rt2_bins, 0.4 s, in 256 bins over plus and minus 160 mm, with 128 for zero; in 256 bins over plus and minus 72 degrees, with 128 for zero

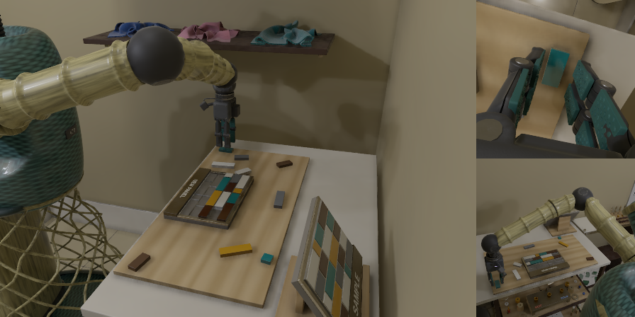R 625 227 57, -1 0 -100, 20 98 0, 36. Base. Camera 835 -987 617, -12 88 -46, 99 13 -2

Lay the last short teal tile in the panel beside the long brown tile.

0 128 127 116 128 128 128 174 128 128 128
